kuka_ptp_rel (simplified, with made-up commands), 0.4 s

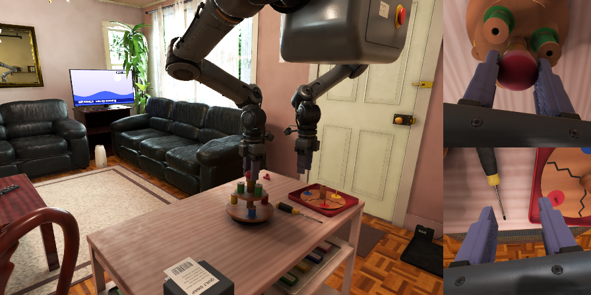R joints 46 60 -100 126 -59 -44 -41, 203 -248 977, -1 0 -100, 11 -99 0, 47. L joints 66 -3 -112 85 -68 -22 -110, 310 -60 970, 0 1 -100, -95 32 0, 40. Torso joints 748. Base. Camera -292 664 1330, 70 -67 -27, -69 -72 1

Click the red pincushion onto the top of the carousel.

R: PTP_REL {A1 -0.05, A2 -0.20, A3 0.00, A4 -0.23, A5 0.15, A6 -0.01, A7 -0.10}
L: PTP_REL {A1 1.22, A2 0.52, A3 0.96, A4 2.06, A5 -1.59, A6 0.43, A7 1.41}
L: GRIP(30.7)
SET_torso({t1 1.0})
SET_base({forward 0.0, left -0.3, turn_left -0.01})
